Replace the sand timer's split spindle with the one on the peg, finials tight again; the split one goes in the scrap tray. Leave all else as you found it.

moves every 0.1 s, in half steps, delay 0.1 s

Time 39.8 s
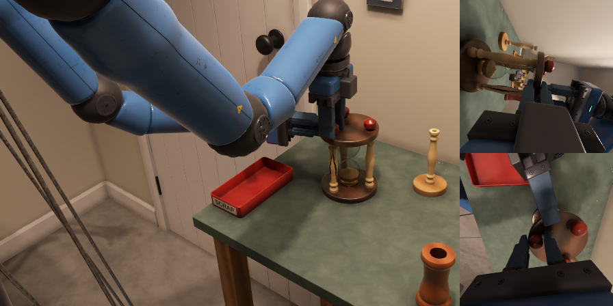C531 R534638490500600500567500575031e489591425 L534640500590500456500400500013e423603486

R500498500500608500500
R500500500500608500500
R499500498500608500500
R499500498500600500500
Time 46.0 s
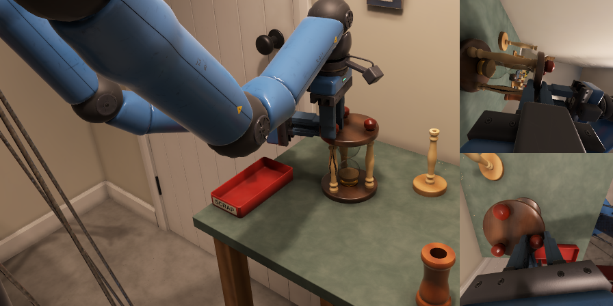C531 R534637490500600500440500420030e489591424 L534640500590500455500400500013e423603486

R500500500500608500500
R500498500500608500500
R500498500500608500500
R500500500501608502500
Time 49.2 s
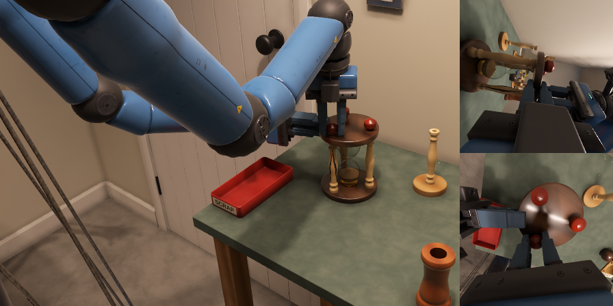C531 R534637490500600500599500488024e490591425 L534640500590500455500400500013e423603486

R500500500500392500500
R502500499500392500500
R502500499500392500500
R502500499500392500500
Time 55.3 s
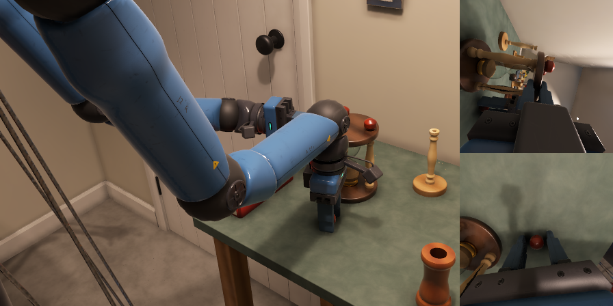C531 R528676467500600501460500408040e479604405 L534640500590500455500400500013e423603486

R502450503508520497500
R504432505509528496500
R505422506512532496500
R508418507512534496500
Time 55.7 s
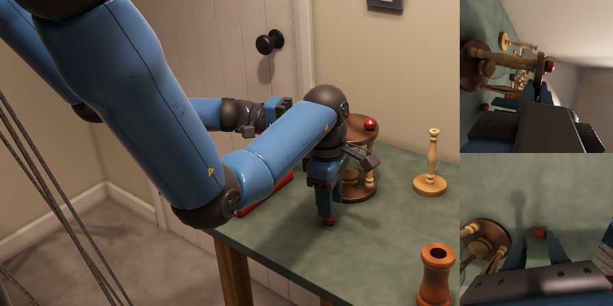C531 R529666468503600506448506415040e477605402 L534640500590500455500400500013e423603486

R509416508512534496500
R509416508514534495500
R511422512514534495500
R518430517512534496497
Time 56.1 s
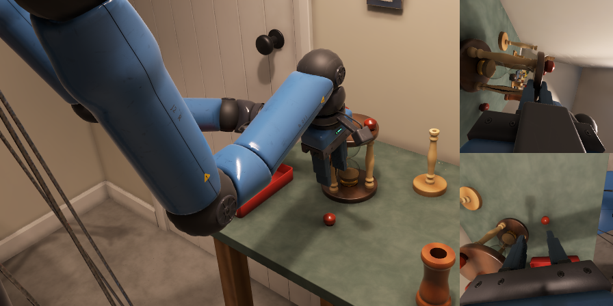C531 R531647470509598515428517433040e476606400 L534640500589500455500400500013e423603486

R525440524507534500500
R530454527502532503500
R535468531496532508500
R539480536491532512500
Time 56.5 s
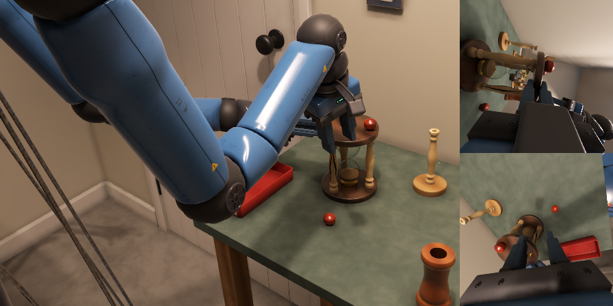C531 R536633474514597518413521455037e480603406 L534640500590500455500400500013e423603486

R544490542489532516500
R548496544489530516500
R548498544490530513500
R544498542490528513500
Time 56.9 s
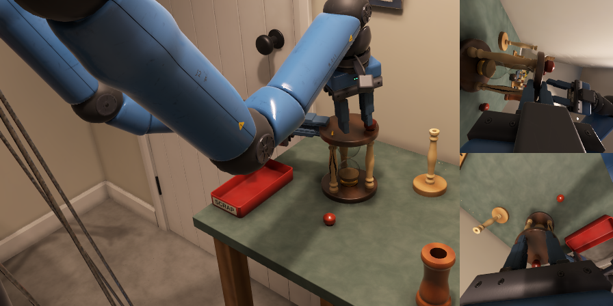C531 R546631484507600507403508477037e492593420 L534640500590500455500400500013e423603486

R533498531493520510500
R521500519496512505500
R509502508498506501500
hold
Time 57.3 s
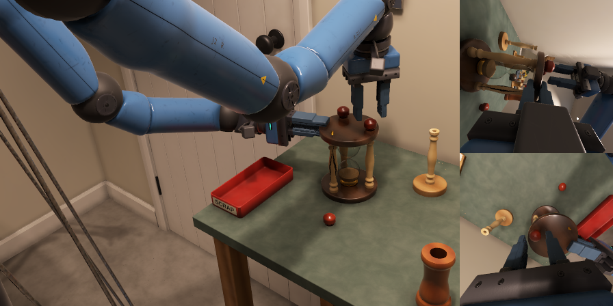C531 R553631491500600500400500493037e502581430 L534640500589500455500400500013e423603486

hold
hold
R499506498
R499514498
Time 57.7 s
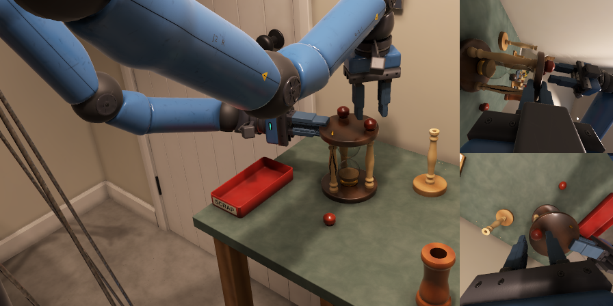C531 R553631491500600500400500493037e502580430 L534640500589500455500400500013e423603486

R499522498
R500526500
R500524500
R500518500
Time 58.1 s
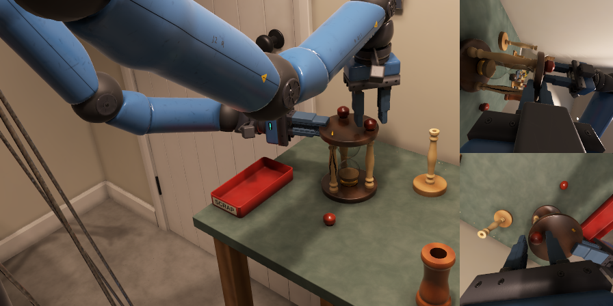C531 R553635491500600500400500493037e501581430 L534640500589500455500400500013e423603486

R499510498
hold
hold
R500500500500500500463
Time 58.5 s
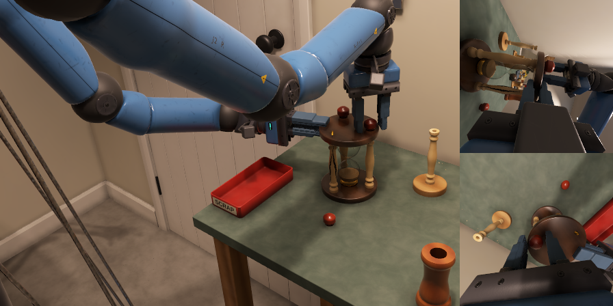C531 R553638491500600500400500493037e501581430 L534640500589500455500400500013e423603486

hold
hold
hold
hold
hold
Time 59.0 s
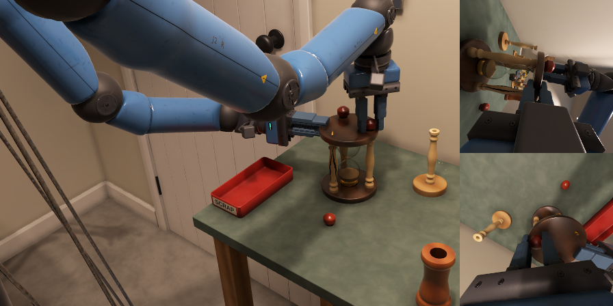C531 R553638491500600500400500493023e501581430 L534640500589500455500400500013e423603486

R500498500500494500500
R500498500500460500500
R500498500500426500500
R500498500500410500500
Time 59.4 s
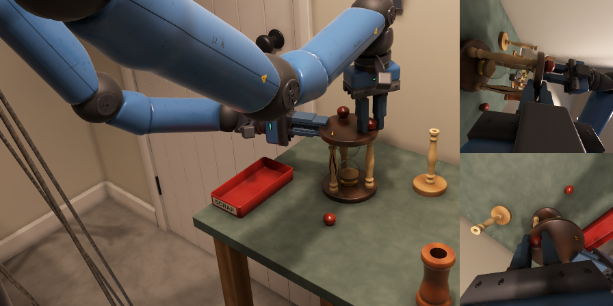C531 R553638491500600500404500472023e501581430 L534640500590500455500400500013e423603486

R500498500500406500500
R500498500500406500500 L500500500500500500500
R500498500500408500500
R500498500500408500500
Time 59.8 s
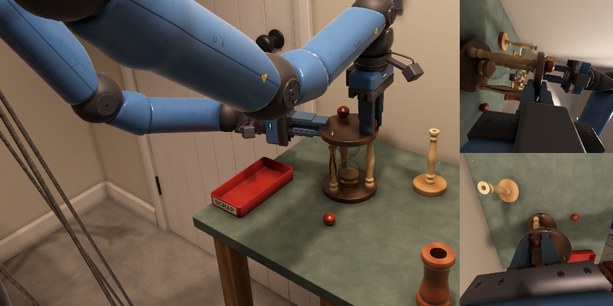C531 R553638491500600500446500416022e502581430 L534640500590500456500400500013e423603486

R500498500502408499500
R500498500502408499500
R500498500500406500500
R500498500500406500500
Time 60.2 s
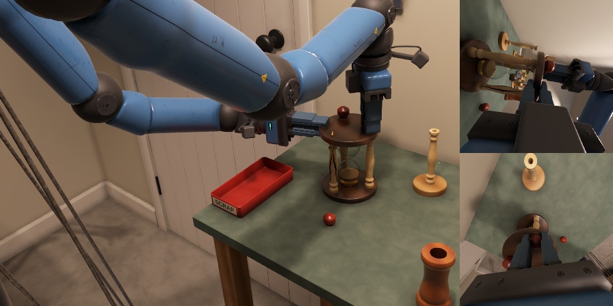C531 R553638491500600500514500401022e501581430 L534640500590500455500400500013e423603486

R500498500500414500510
R500498500500448500508
hold
R499500498500498500500
